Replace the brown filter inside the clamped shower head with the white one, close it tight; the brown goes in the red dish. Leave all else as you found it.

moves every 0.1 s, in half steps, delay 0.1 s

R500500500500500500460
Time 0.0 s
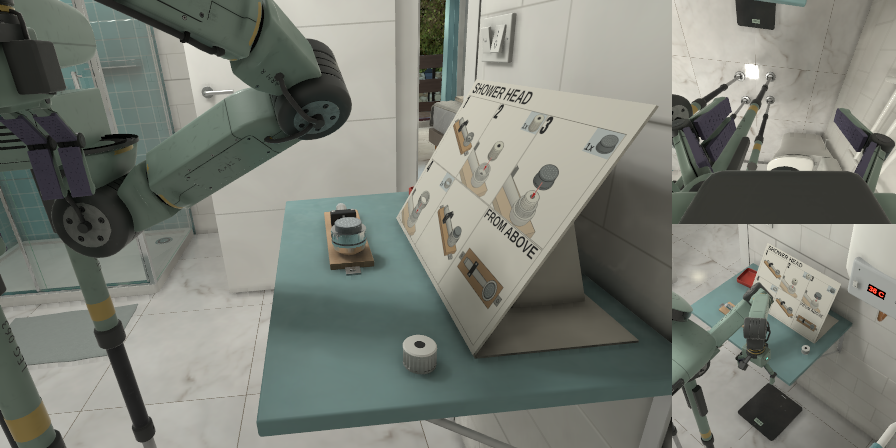C522 R437530332500600500518500402120e491512390

R506502508500502500460
R517502523500504500460e506504531
R533504541500506500460e506504565
R548506559500506500500e503506593
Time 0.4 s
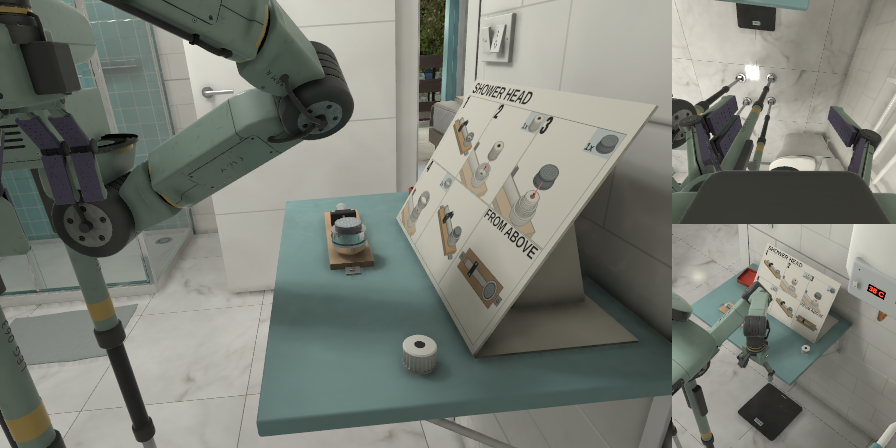C522 R440530335500600500516500401104e492513393

R560508573500506500500e496510617
R567510583500508500500e485510634
R568510587501508499500e471508640
R570510589501508499500e457506637
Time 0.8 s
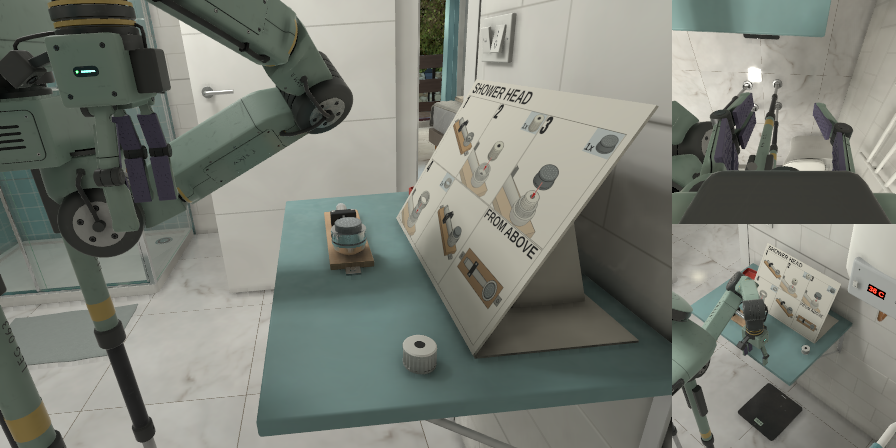C522 R453533351500600499510499401075e491515417

R570510586503508500500e446506629
R571510587501508501500e436506622
R571512587501510499500e430508611
R568512584501510499500e430508594
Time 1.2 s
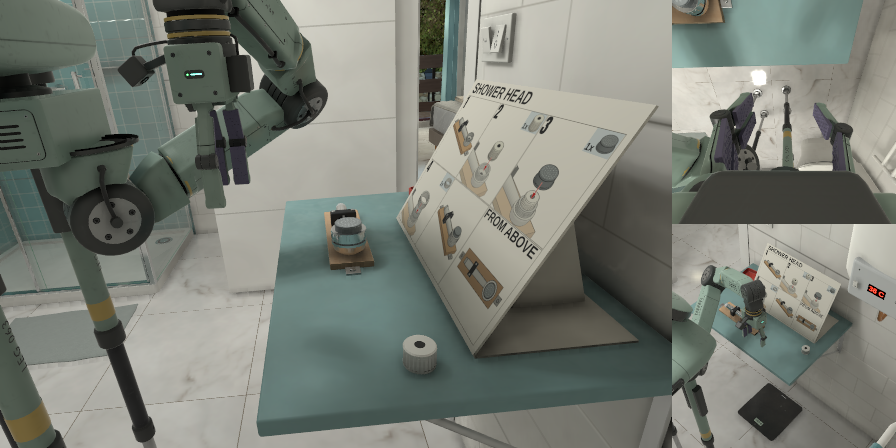C522 R468535370499600499504499400075e480518446

R570516586501508499500e428510584
R568516584501508499500e431508570
R568520584501508499500e440514558
R570526586501508499500e438510551
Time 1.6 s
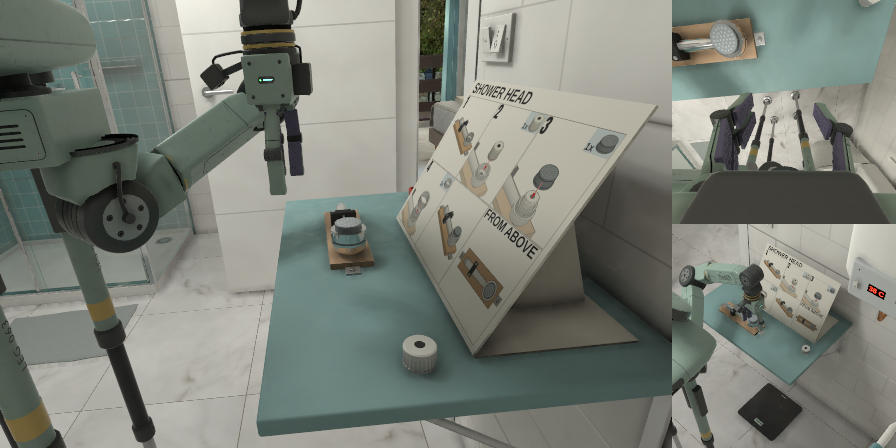C522 R483538389499600500497500400075e465520464

R567530580501508499500e434494541
R563536576501508499500e428478533
R550538561501508499500e439474522
R538542544500508497500e455482514
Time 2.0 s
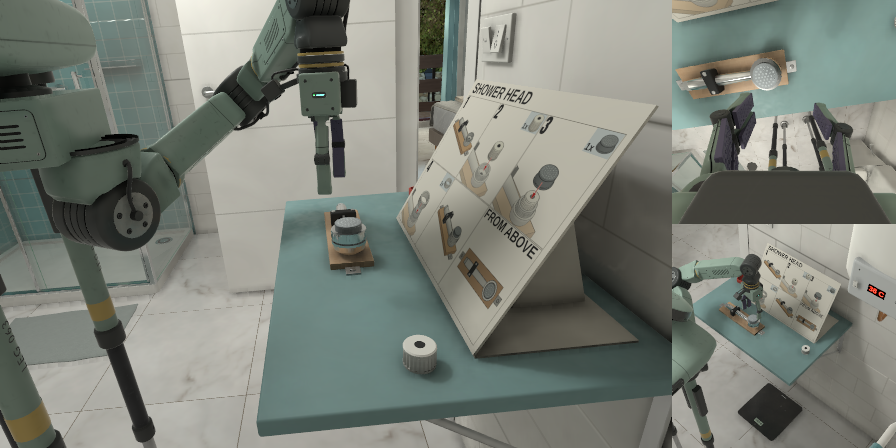C522 R496545406499600500491499400075e451520474

R526538528500506497500e476498510
R513532513501506499500
R506522503
hold
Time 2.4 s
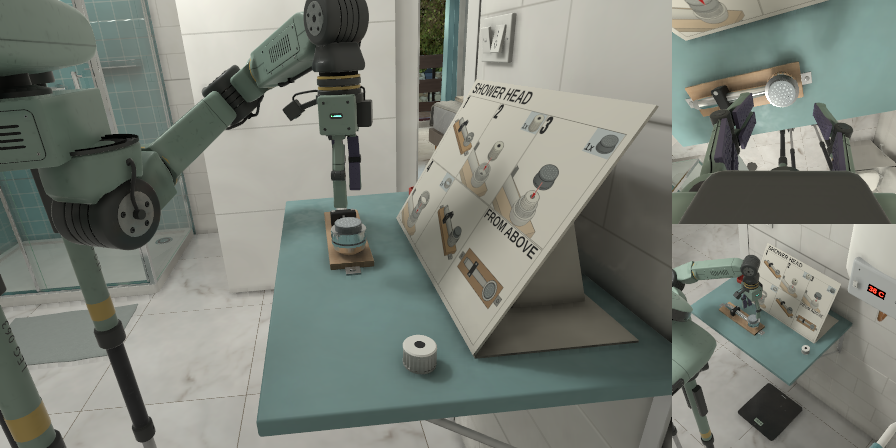C522 R501553411499600500486500401075e445519476

hold
hold
R500500500
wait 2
R501512501500498500496
R503526503
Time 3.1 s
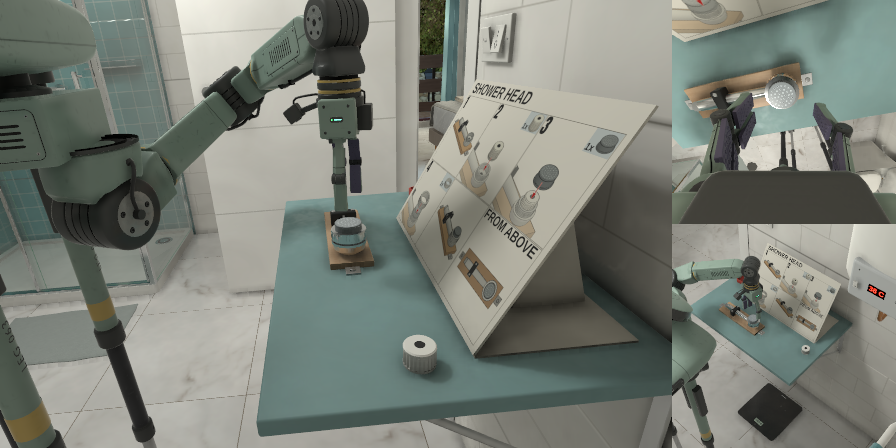C522 R501554411500600500486500401075e445520476

R501540504500498500500
R501544504500496500500
R501540501
R500534500500496500500
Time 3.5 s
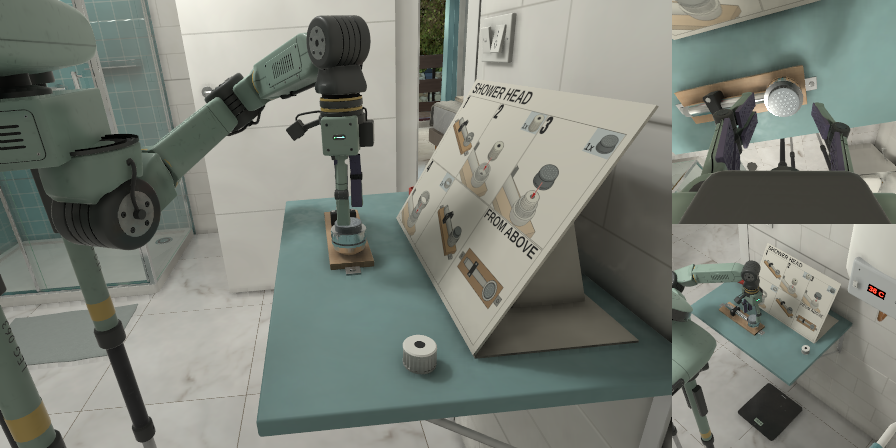C522 R501561412499600500488500401071e445523478

R500524500500496500500
R500518500499496499500
R500514500499496499500
R500510500500496500500
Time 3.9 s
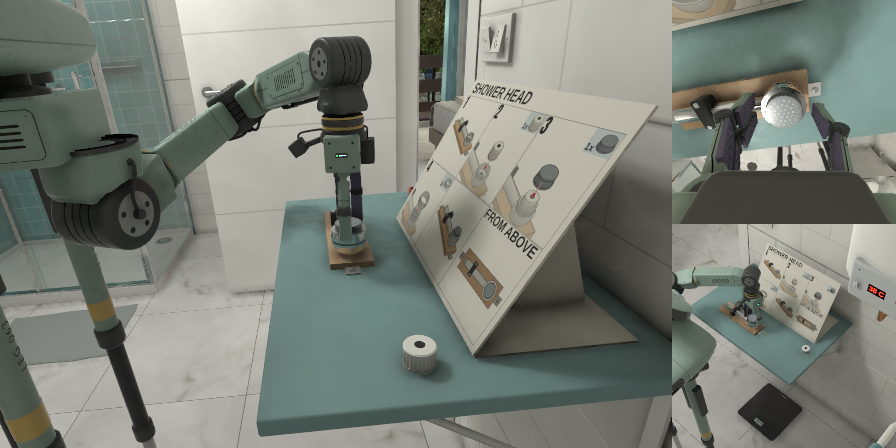C522 R501567412500600500491500400071e445526479

R500506500
hold
hold
hold
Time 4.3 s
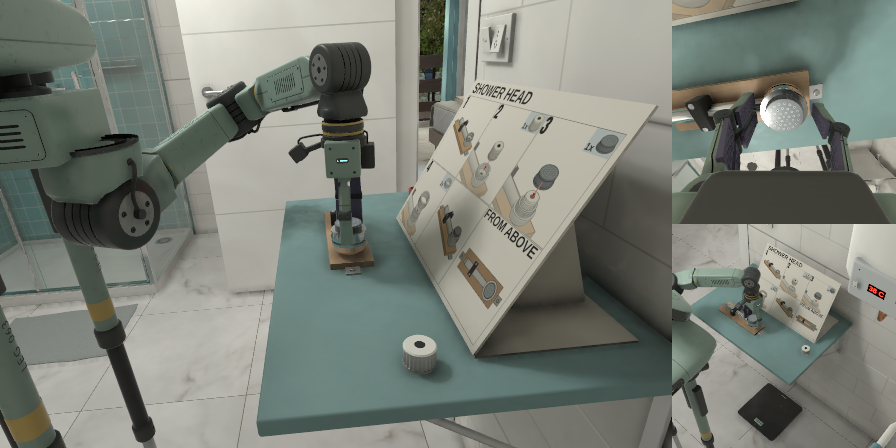C522 R501568412500600500493500400071e445527479

R500500500500500500460
R500500500500500500460
R500500500500500500460
R500500500500500500460
R500500500500500500460
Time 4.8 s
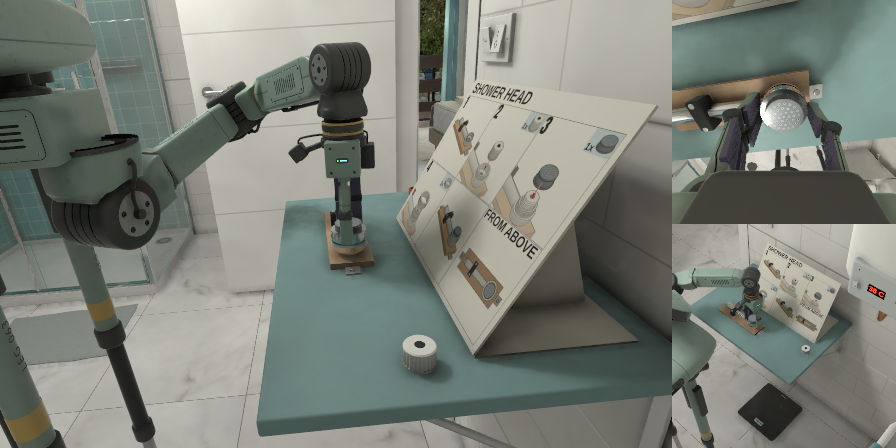C522 R501568412500600500493500400057e445527479

R500500500500500500490
R500500500500500500490
R500500500500500500490
R500500500500476500500
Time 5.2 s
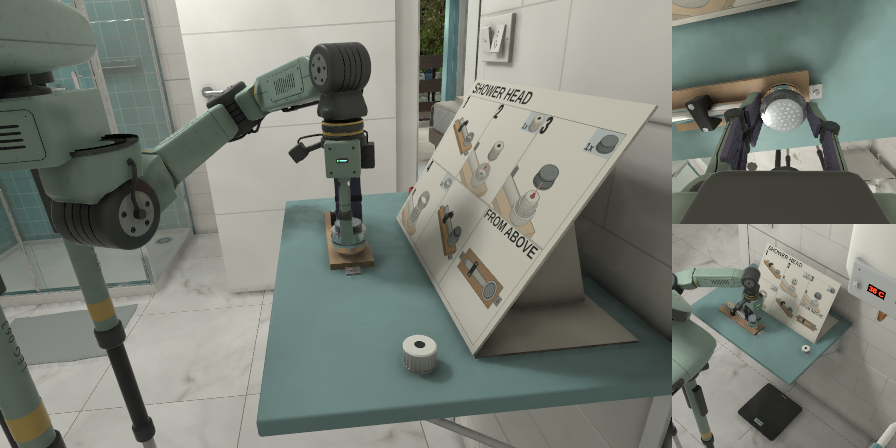C522 R501568412500600500493500400056e445527479

R500500500500430500500e483464494
R500500500500398500500
R500500500500390500500e482458490
R500498500500388500500e490476493
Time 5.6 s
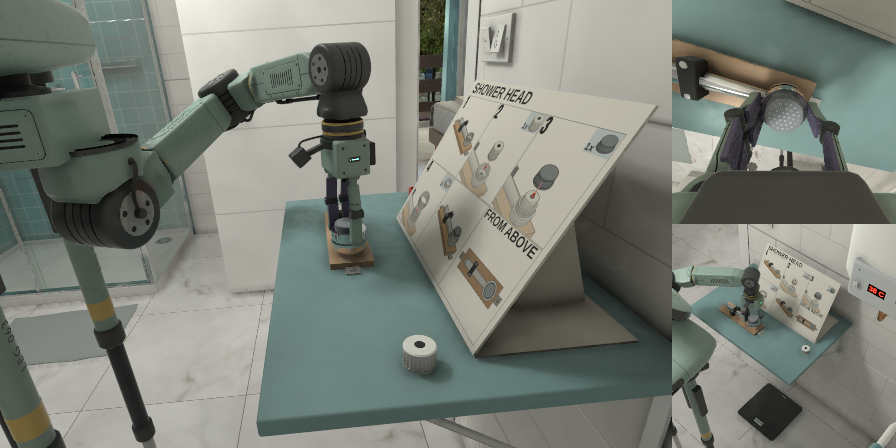C522 R501568412500600500545500411056e442521478

R500498500500388500500e499496499
R500498500500388500500e500496497
R500498500500386500500e501498499
R500498500500388500500e501498499
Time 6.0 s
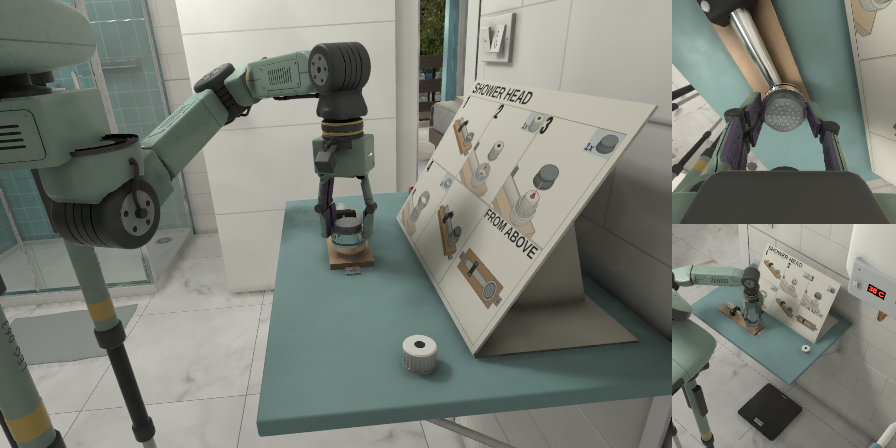C522 R501568411500600500596500473056e440518478

R499498501500388500500e497494497
R499498501500386500500e500502500
R499498501500388500500e499496499
R499498501500388500500e499496499
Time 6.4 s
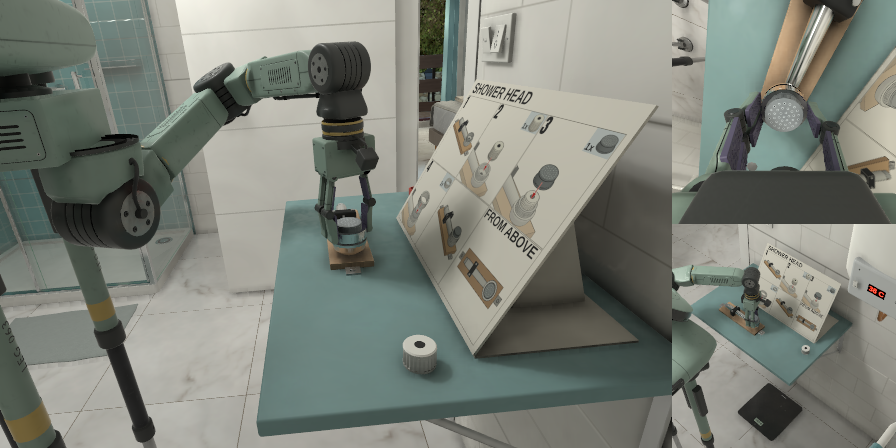C522 R501568412500600500584500554056e440518478

R499498501500388500500e504508501
R499498501500388500500e499502501
R497498500500388500500e500500500
R497496500500388500500e500500500
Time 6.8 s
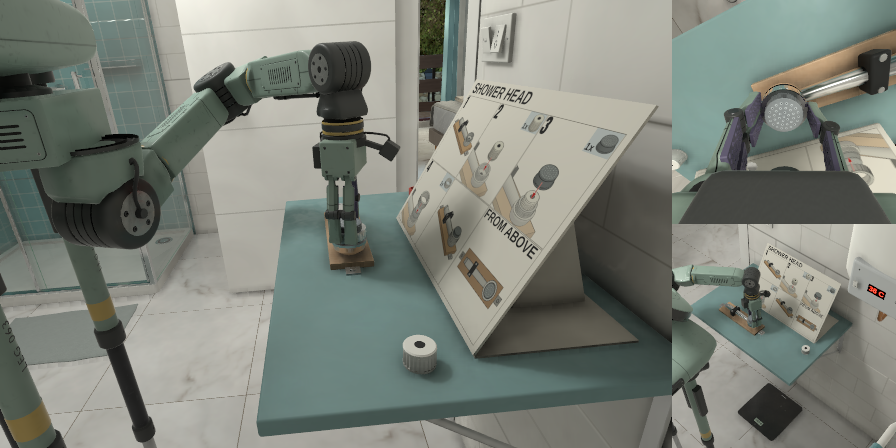C522 R501568412500600500516500599056e440517477

R497496500500390500500e499496499
R499496499500388500500e500500500
R499496499500388500500e496492499
R499496499500386500500e496496501
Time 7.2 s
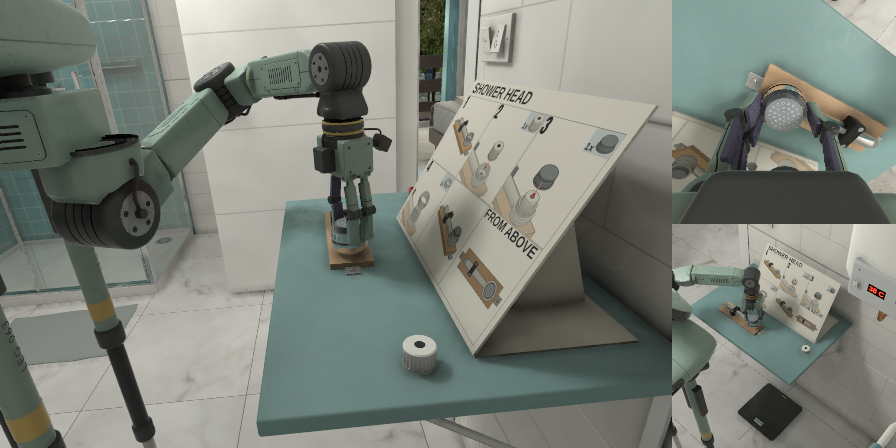C522 R501568412500600500439500579056e440517477

R499496499500386500500e499500501
R499496499500388500500e497496500
R499496499500390500500e494490497
R499496499500412500500e499500501
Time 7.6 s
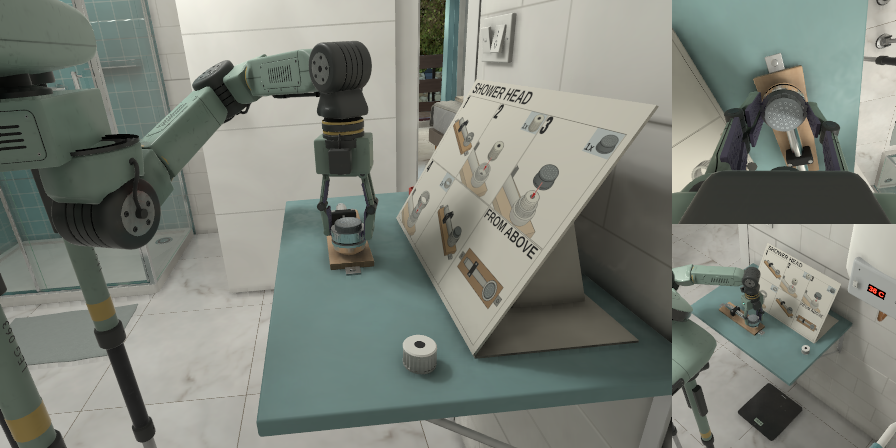C522 R501568412500600500400500506056e440516477

R500496500500460500500
R499496499500488500500
hold
hold
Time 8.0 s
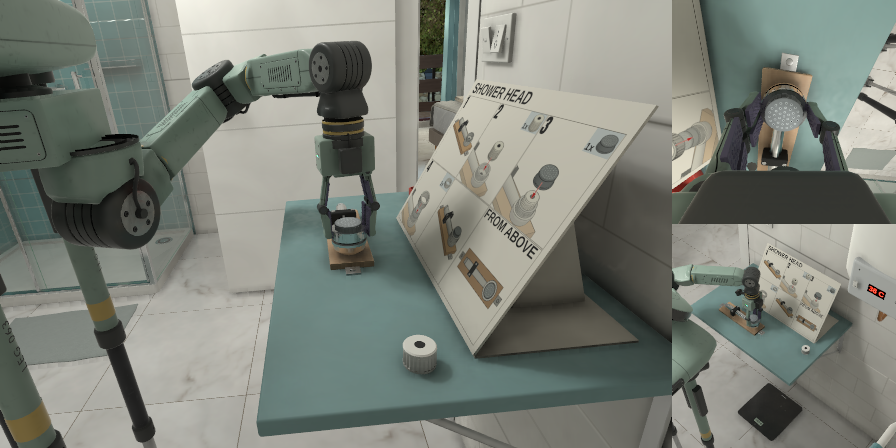C522 R501568412500600500403500477056e440516477

R500496500500508500512
R500496500500516500500
R499498499500538500500e510524507
R500500500500562500500
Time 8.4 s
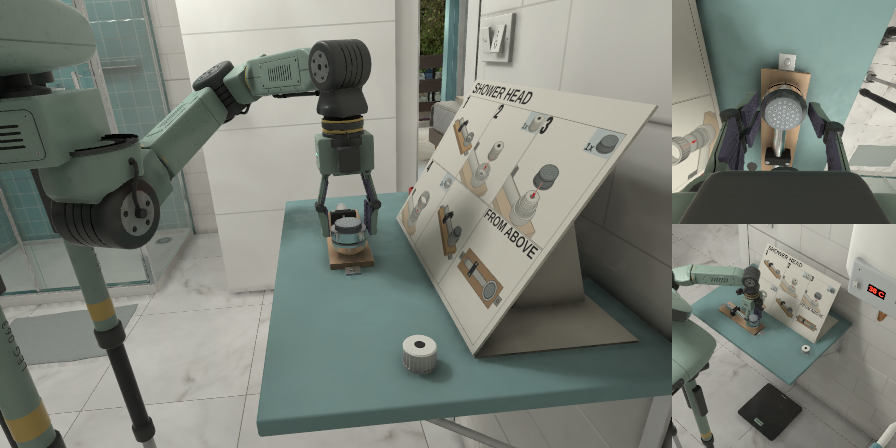C522 R501567412500600500401500486066e440517477

R500500500500586500500
R500500500500602500500
R500502500500608500500e511522503
R500502500500612500500e500498500
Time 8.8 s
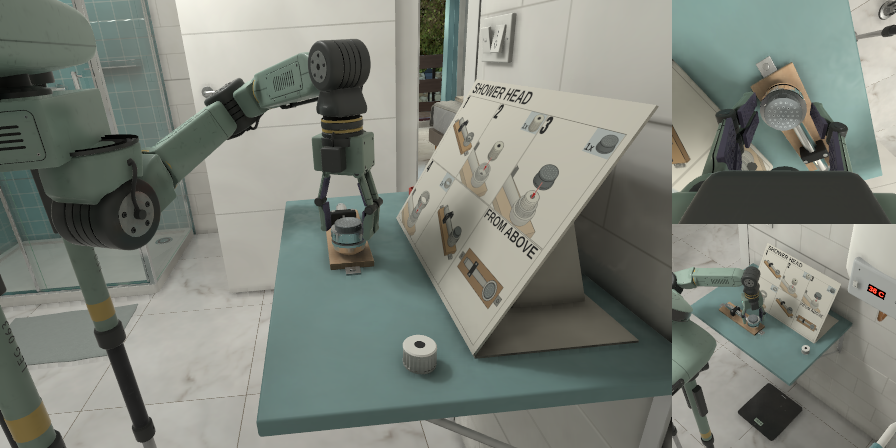C522 R501567412500600500413500550068e444525479

R500500500500614500500e500498500
R500500500500612500500e499496499
R500500500500610500500e504510501
R500500500500610500500e499500501
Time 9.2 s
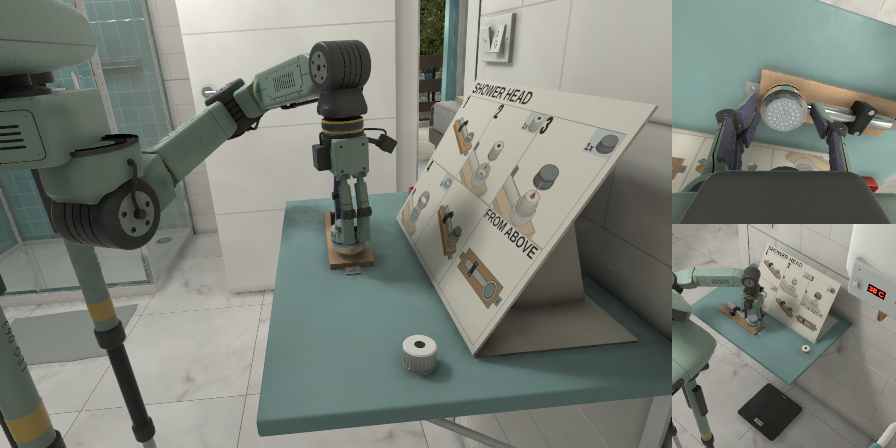C522 R501568412500600500480500598068e444525479

R500500500500610500500e500500500
R500500500500612500500e500498500
R500500500500612500500e497496500
R500500500500610500500e500500500
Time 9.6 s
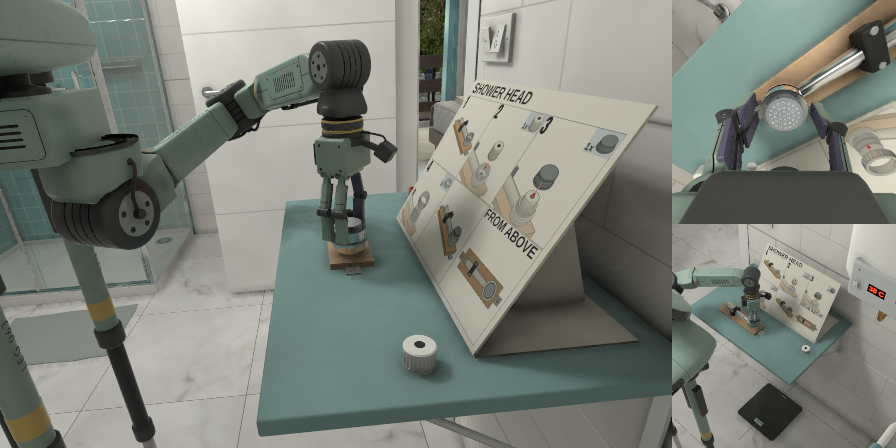C522 R501568412500600500559500581068e445526479

R500500500500610500500e497496500
R501500501500612500500e500500500
R500500500500612500500e499500501
R500500500500614500500e497496500
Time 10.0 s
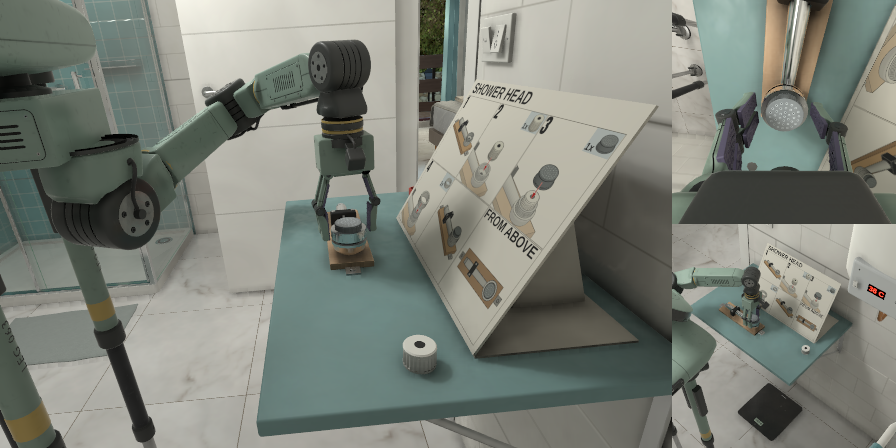C522 R501568412500600500599500512068e444525479

R500500500500614500500e500500500
R500500500500612500500e501506501
R500500500500612500500e504510501
R500502500500614500500e499496499
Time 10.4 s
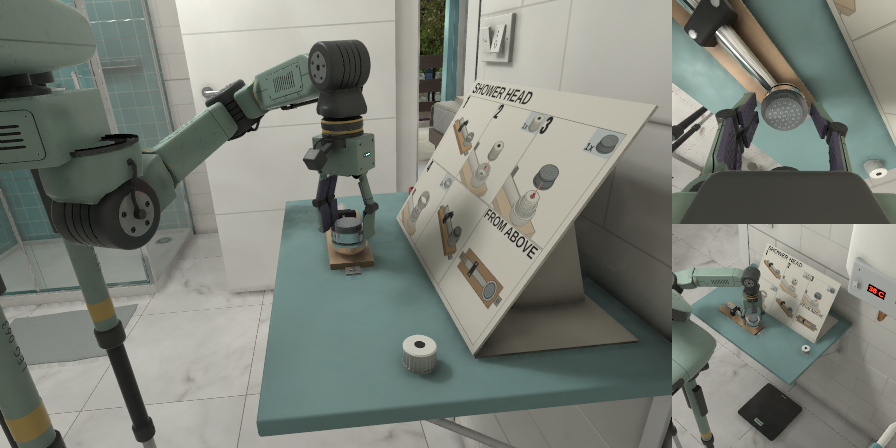C522 R501568412500600500575500433068e444526479

R500502500500610500500e499496499
R500500500500604500500e499494499
R500500500500564500500
R500500500500524500500
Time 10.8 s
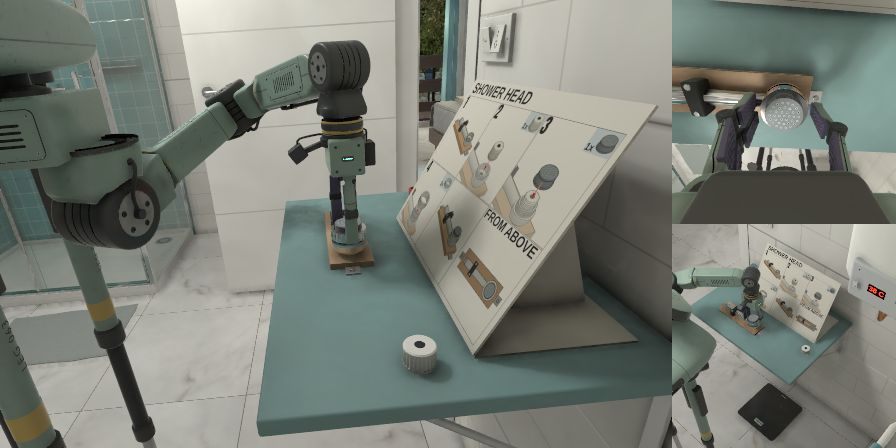C522 R501568412500600500507500400068e444526479

hold
hold
R500500500500494500460
R500500500500484500460e494486497
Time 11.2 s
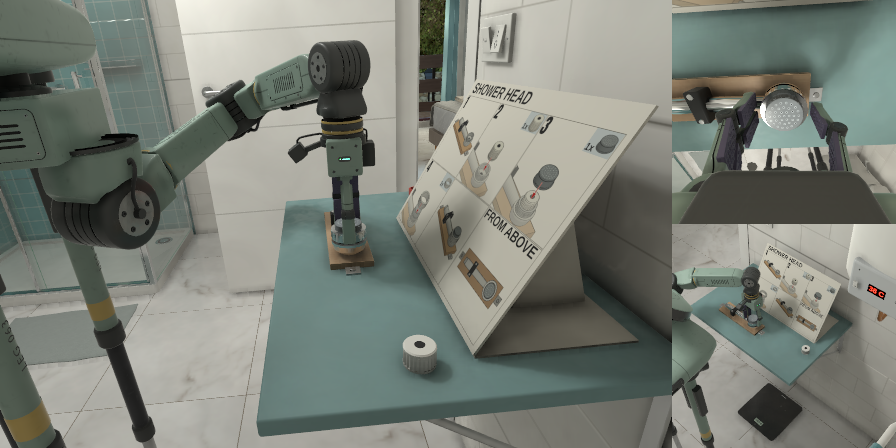C522 R501568412500600500503500400068e444526479

R500500500500462500460
R500498500500438500460
R500498500500414500490
R500498500500398500490e484468493
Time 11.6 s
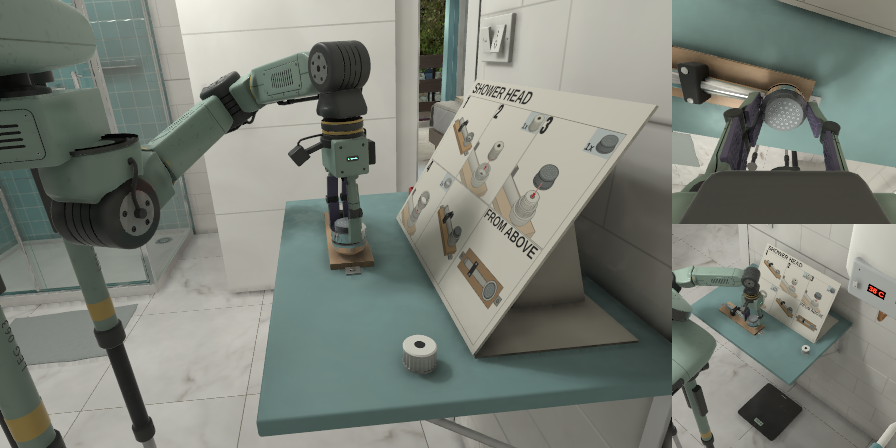C522 R501568412500600500538500407056e442522479

R500498500500390500490e489478494
R499498501500390500500e499496499
R499498501500386500500e497496500
R499498501500386500500e499498499
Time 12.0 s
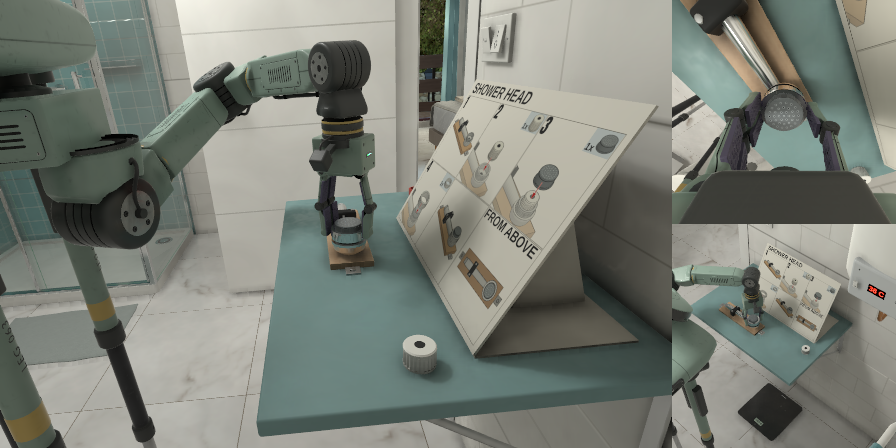C522 R501568411500600500593500463056e440517477

R499498501500388500500e504508501
R499498501500388500500e501504501
R499498501500388500500e500500500
R499496501500390500500e500502500
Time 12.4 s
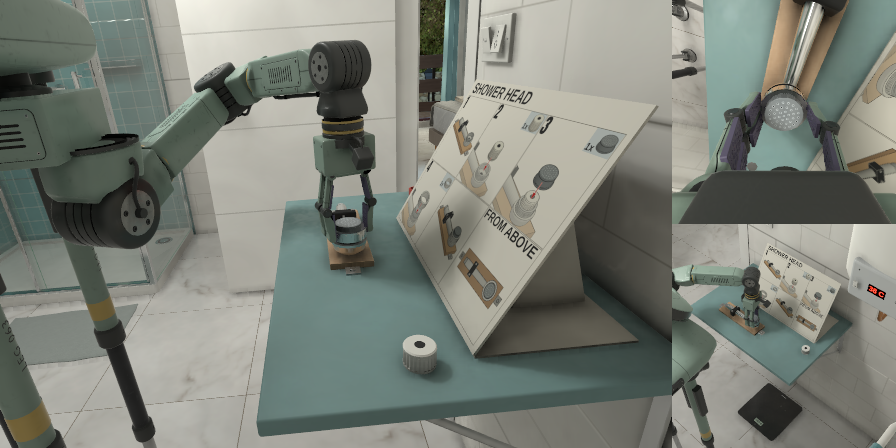C522 R501568412500600500589500545056e441517477

R499496501500388500500e496494499
R499496501500388500500e499498499
R499496501500388500500e497496500
R499496501500390500500e500498500
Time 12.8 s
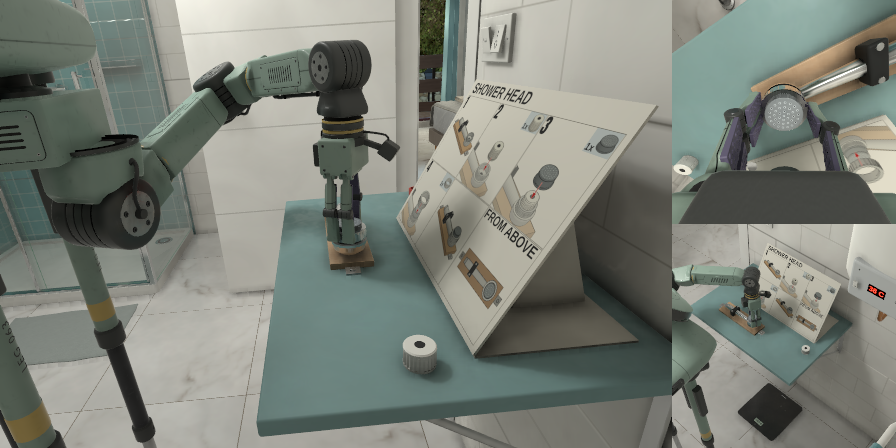C522 R501568412500600500527500596056e440517477

R499496501500390500500e504508501
R499496501500388500500e500502500
R499496501500386500500e499498499
R499496501500386500500e500500500
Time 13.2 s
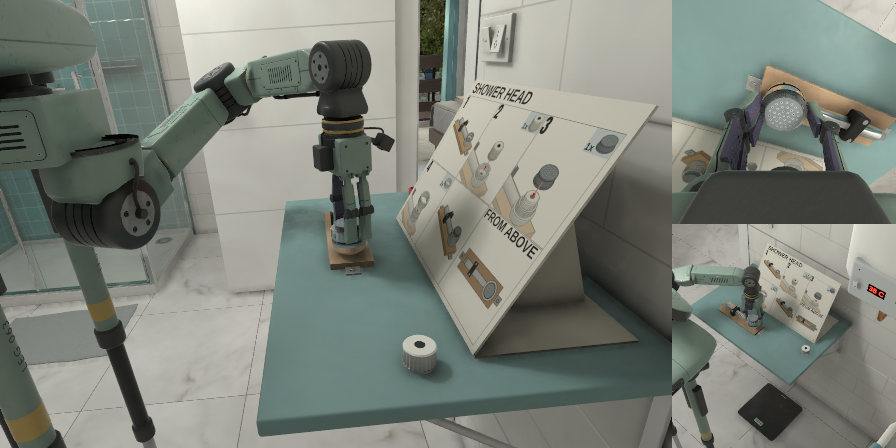C522 R501568412500600500447500585056e440517477

R500496500500390500500e499494499
R500496500500390500500e500498500
R500496500500390500500e493486496
R500494500500396500500e490480493
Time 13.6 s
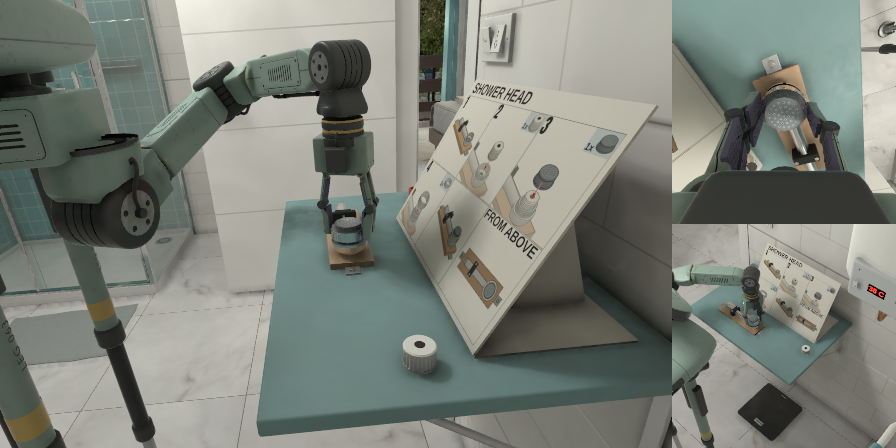C522 R501567412500600500402500517056e440517477

R500496500500434500500
hold
R500496500500496500500e503502500
hold
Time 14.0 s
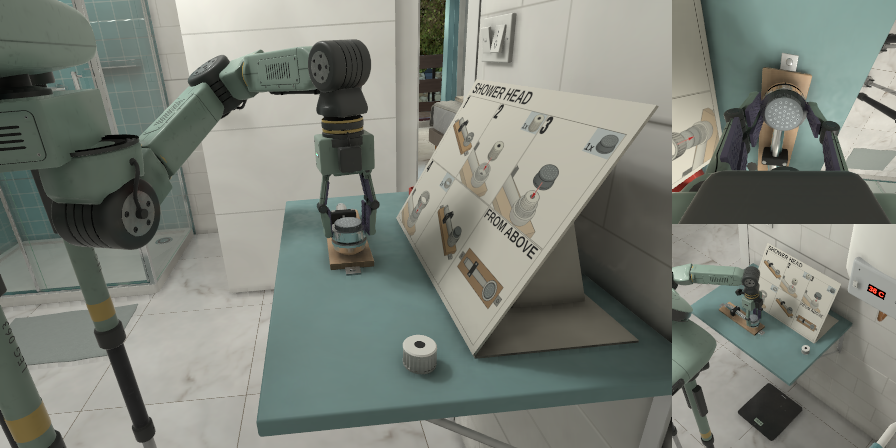C522 R501567412500600500402500478056e439514476

hold
R500496500500506500512
R500496500500516500500
R500496500500538500500
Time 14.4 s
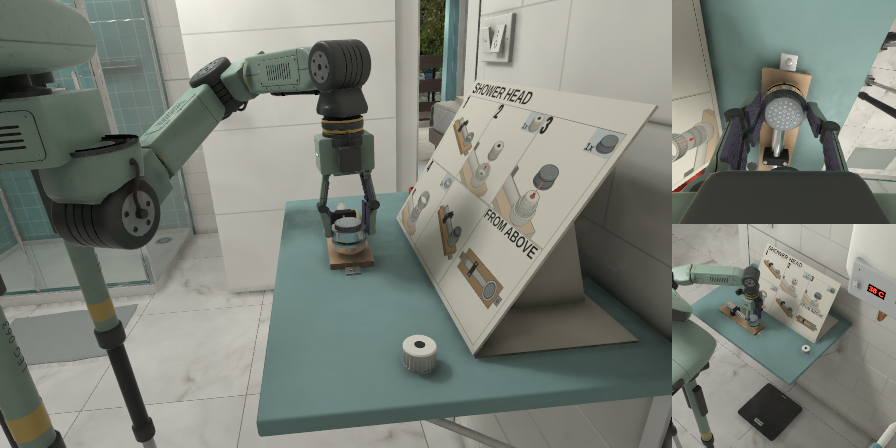C522 R501567412500600500402500481058e439515477

R500500500500560500500
R500500500500584500500
R499500501500602500500e527552510
R500502500500610500500e520536506
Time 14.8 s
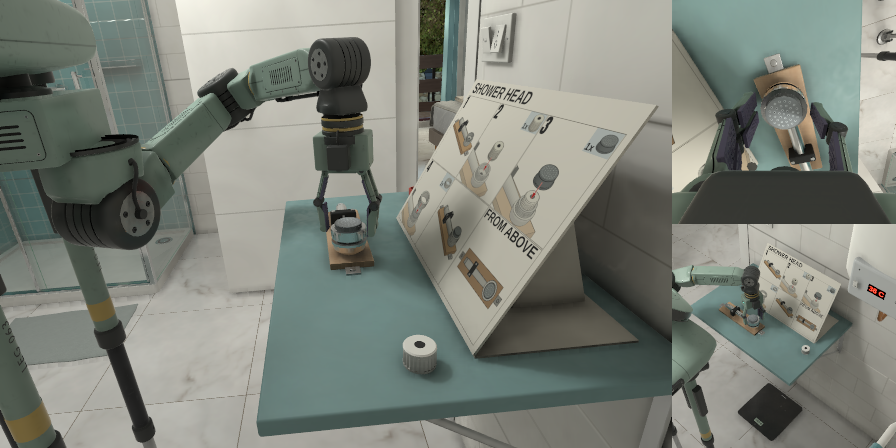C522 R501567412500600500405500531068e442520478

R500502500500612500500e510518501
R500500500501610499500e501500499
R500500500501612499500e501498499
R500502500500610500500e499494499
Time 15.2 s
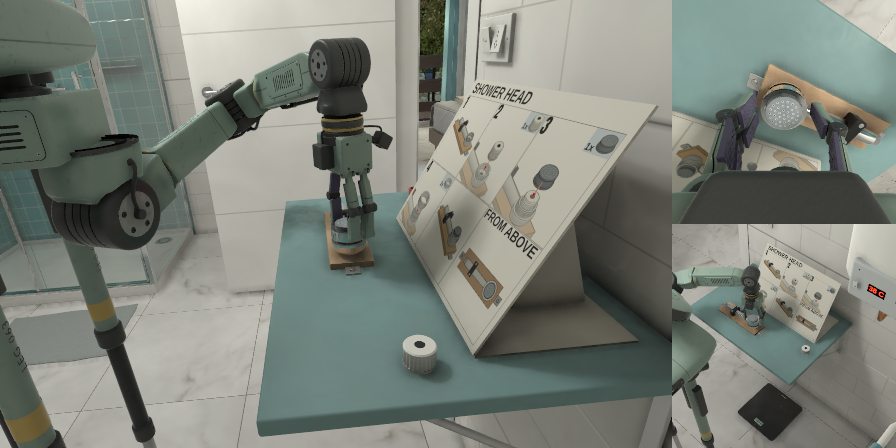C522 R501567412500600500460500592068e444526479

R500502500500610500500e499496499
R500500500500614500500e500502500
R500500500500612500500e499496499
R500500500500610500500e504508501
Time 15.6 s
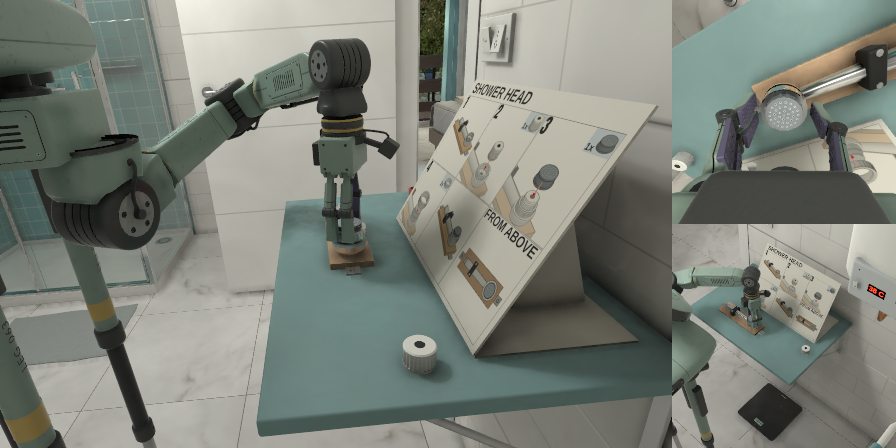C522 R501567412500600500542500591068e444525479

R500500500500610500500e501504501
R500502500500612500500e501504501
R500500500500610500500e500498500
R500500500500612500500e497494500
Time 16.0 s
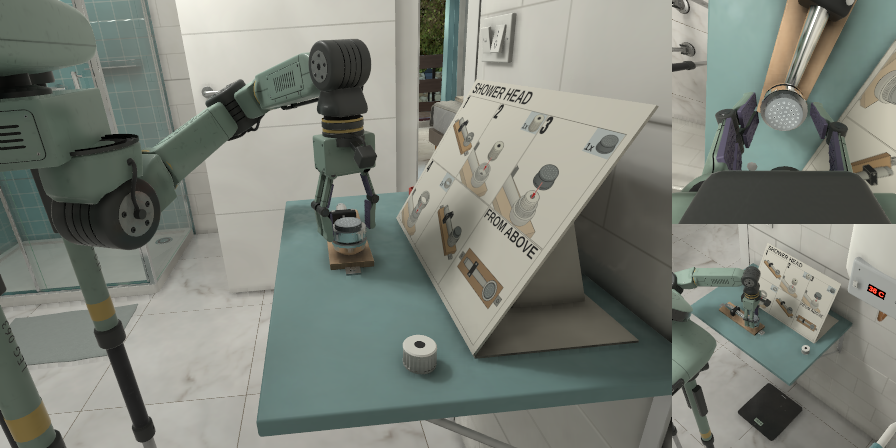C522 R501567412500600500595500531068e444526479

R500500500500612500500e500500500
R500500500500610500500e497498500
R500500500500610500500e500500500
R500500500500612500500e500500500
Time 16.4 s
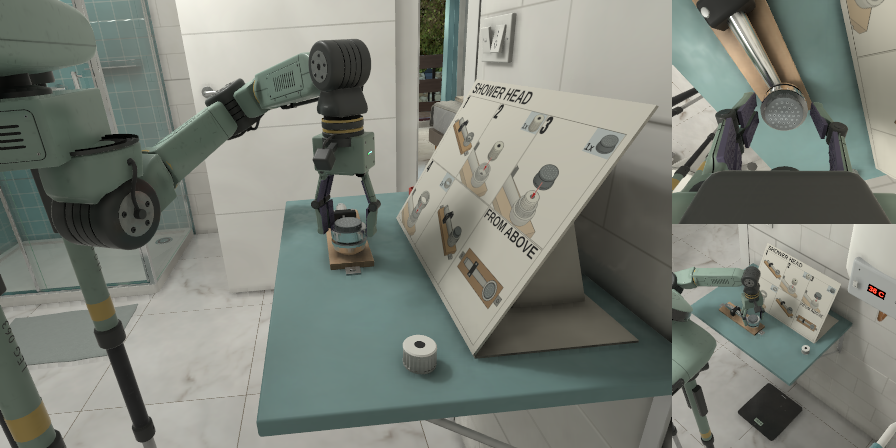C522 R501567412500600500587500450068e444525479

R500500500500612500500e497496500
R500502500500610500500e500502500
R500500500500606500500e504508501
R500500500500566500500
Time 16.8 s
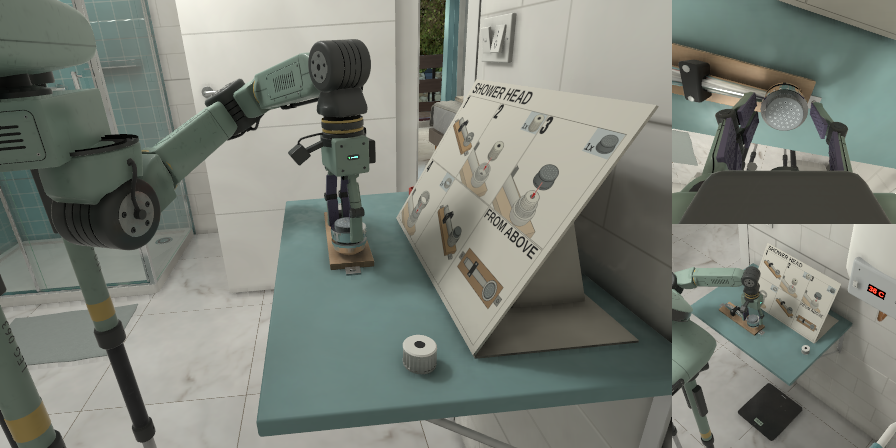C522 R501568412500600500523500403068e444526479

Re500498500
hold
hold
R500500500500494500460
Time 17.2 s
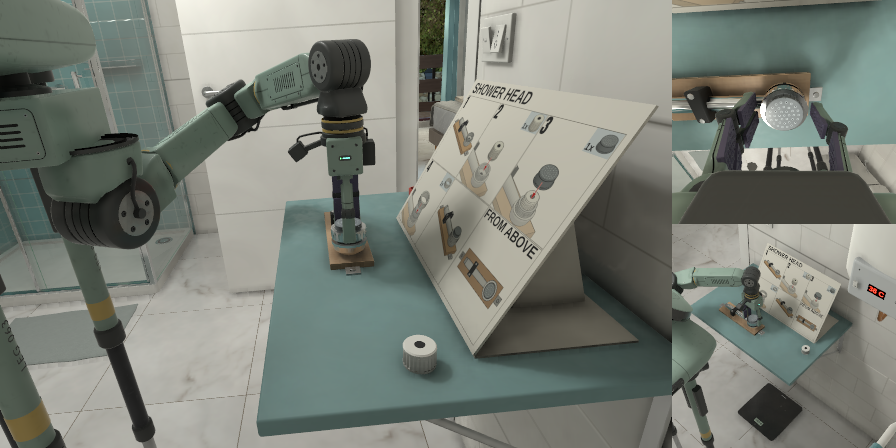C522 R501567412500600500503500400068e445526479

R500500500500484500460
R500500500500462500460
R500500500500440500460
R500498500500414500460
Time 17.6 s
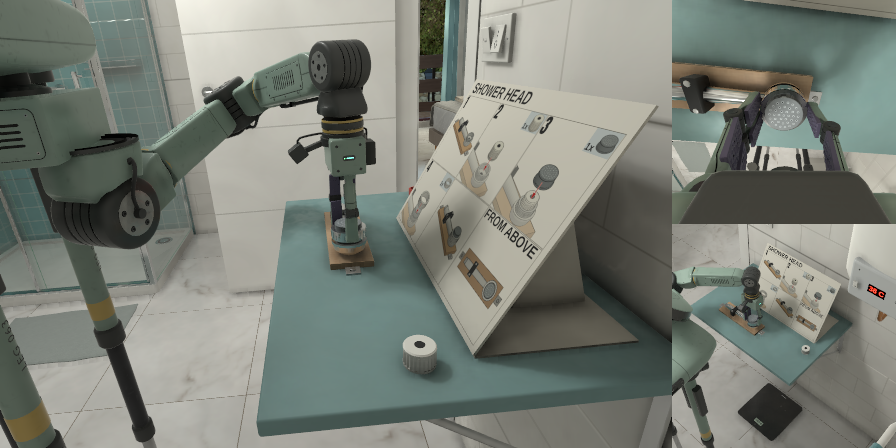C522 R501567411500600500523500403057e444524479

R501498501500398500490
R500498503500390500490e487474493
R500498503500386500490e496496499
R499498501500390500500e497494497
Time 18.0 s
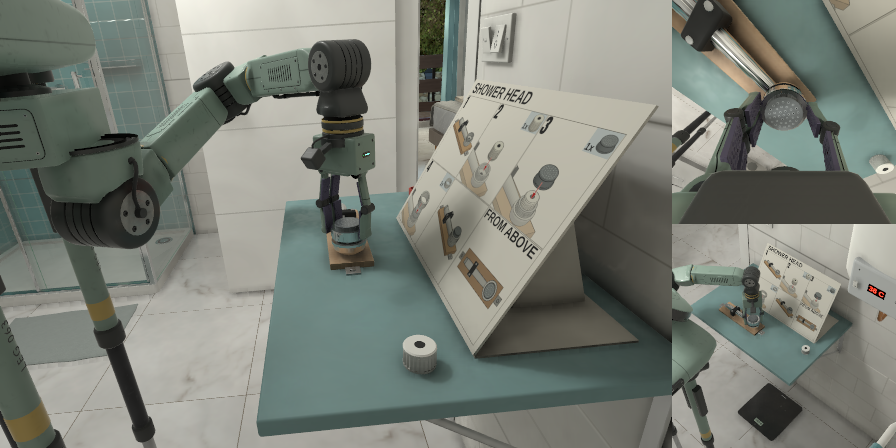C522 R501567411500600500584500445056e440517477

R499498501500388500500e499498499
R499498501500390500500e504508501
R499498501501388501500e503502500
R499498501501386501500e503502500
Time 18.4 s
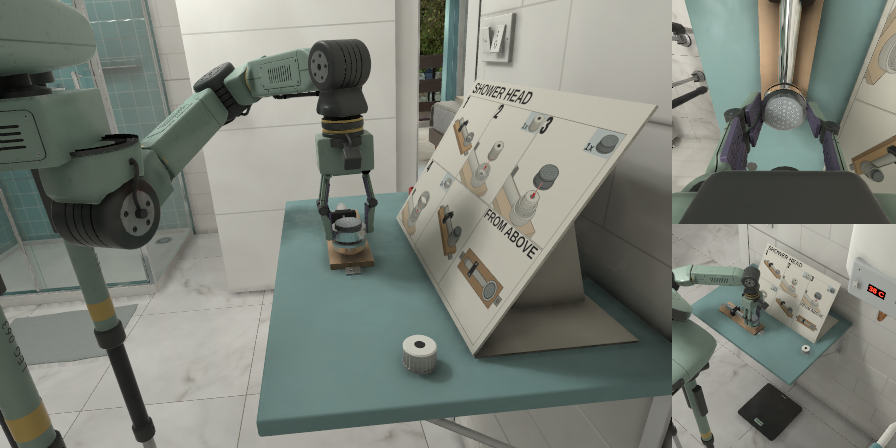C522 R501567411500600500597500526056e440517477

R499498501500390500500e499496499
R499498501500388500500e499496499
R499498501500388500500e500500500
R499496501500388500500e497494497
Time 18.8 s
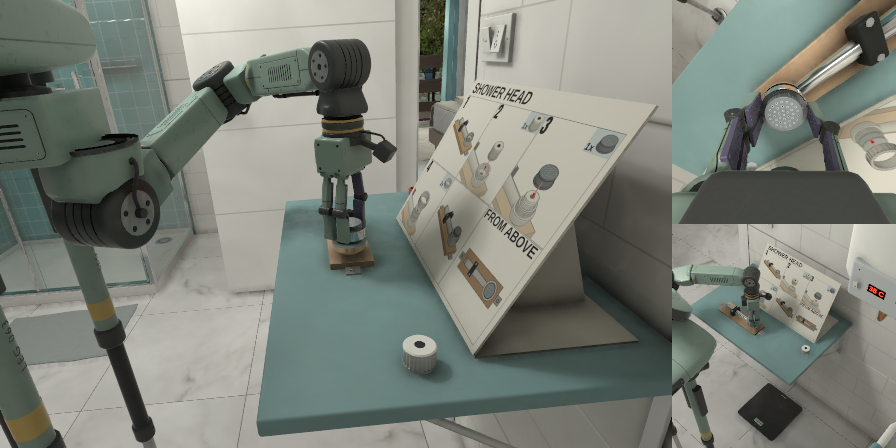C522 R502567412500600500546500589056e440517477

R499496501500390500500e497498500
R497496500500388500500e504508501
R497496500500388500500e499500501
R497496500500388500500e501502501
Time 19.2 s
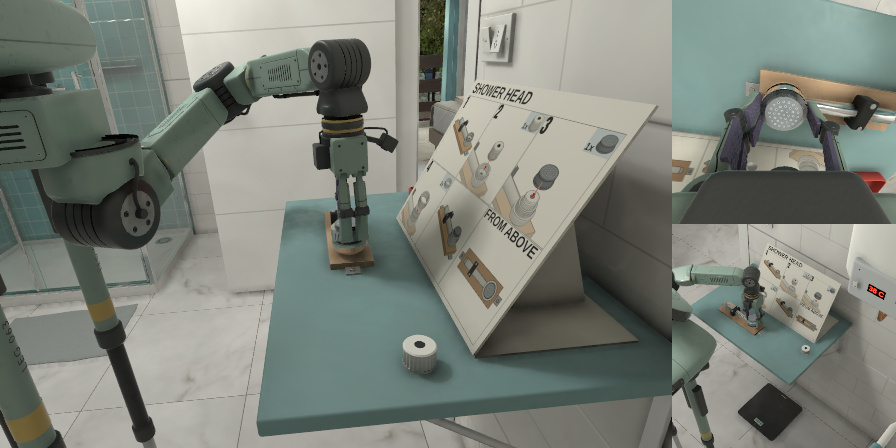C522 R501567412500600500465500594056e440517477

R497496500500390500500e499496499
R499496499500386500500e499496499
R499496499500386500500e500500500
R500496500500390500500e496492499
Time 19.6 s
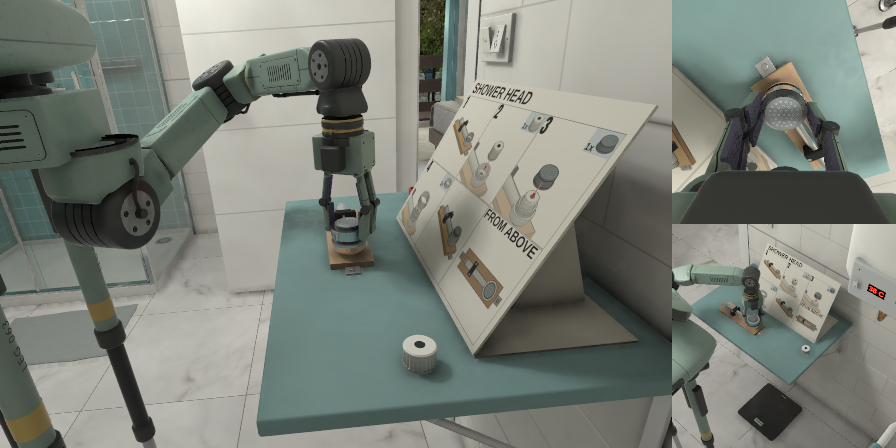C522 R501567412500600500407500536056e440516477

R500496500500398500500
R500496500500432500500
hold
hold
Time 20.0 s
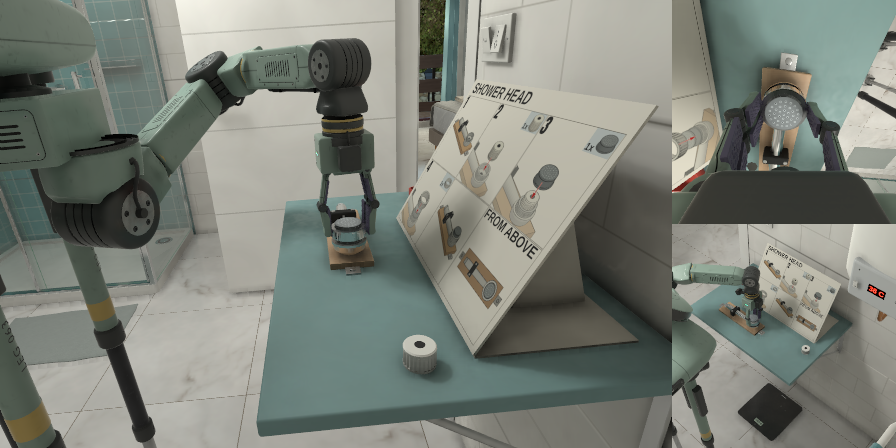C522 R501567412500600500402500478056e438512476

R500496500500500500500
R500496500500500500512
R500496500500506500500
R500498500500516500500e506514506
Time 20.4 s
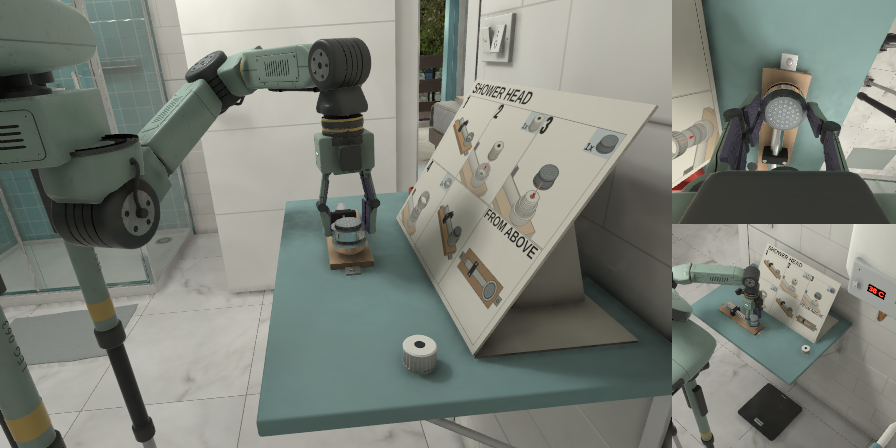C522 R501567412500600500402500478060e438512476

R500500500500538500500
R500502500500560500500
R499502499500584500500
R500500500500604500500e527554513
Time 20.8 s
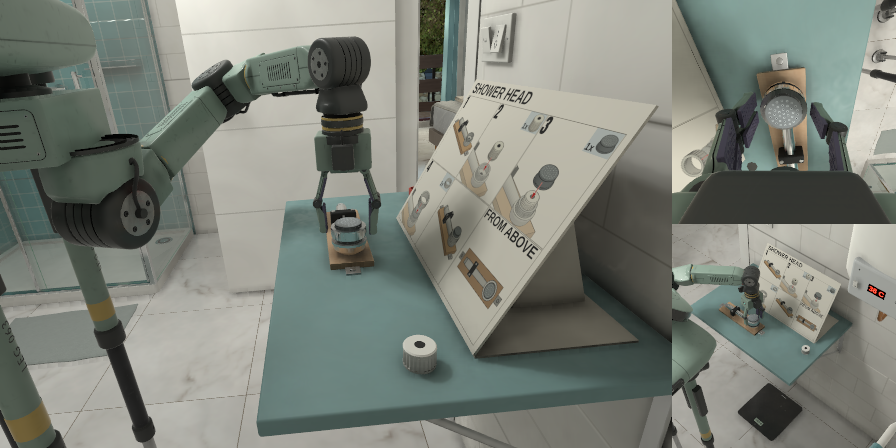C522 R501567412500600500401500512068e440516477

R500500500500612500500
R500502500500612500500e514526503
R500502500501610501500e506508500
R500500500500610500500e501500499
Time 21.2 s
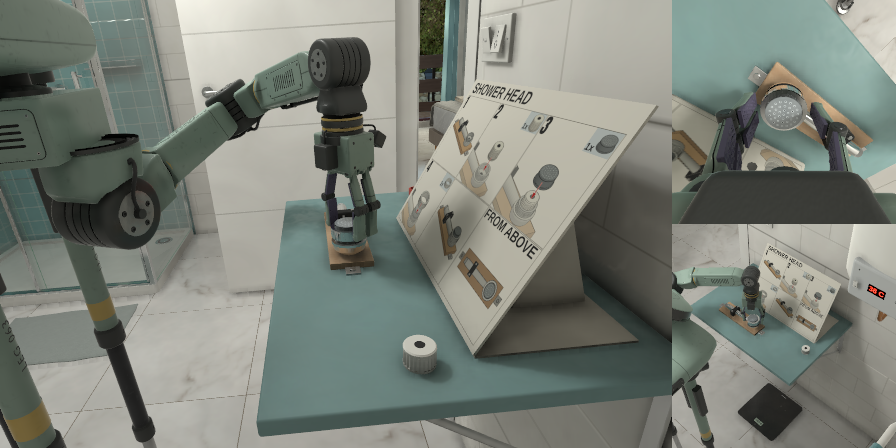C522 R501567412500600500441500581068e444526479

R500500500500612500500e497494500
R500500500500614500500e500498500
R500500500500614500500e499496499
R500502500500612500500e500500500
